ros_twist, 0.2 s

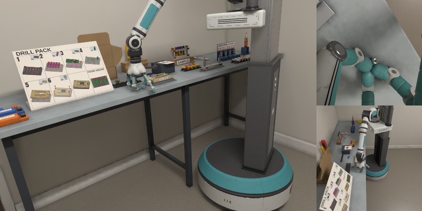R 443 487 820, 0 0 -100, 37 93 0, 0, tips 0 -7 132, 100 -33 139, 6 6 133, -6 5 133, -107 -34 135. Base. Camera -376 1472 1183, 54 -77 -34, -83 -55 -8

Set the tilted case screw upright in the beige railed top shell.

twist: {linear: {x: 0.003, y: 0.001, z: 0.024}, angular: {x: 0.00, y: 0.00, z: 0.00}}
gripper: {position: 0.000}
thumb: {thumb_x: 0.000, thumb_y: 0.000, thumb_z: 0.000}
index: {index_x: -0.012, index_y: 0.000, index_z: 0.002}
middle: {middle_x: 0.000, middle_y: 0.000, middle_z: 0.000}
ring: {ring_x: 0.000, ring_y: 0.000, ring_z: 0.000}
little: {little_x: 0.000, little_y: 0.000, little_z: 0.000}
cmd_vel: {linear: {x: 0.000, y: 0.000}, angular: {z: 0.00}}
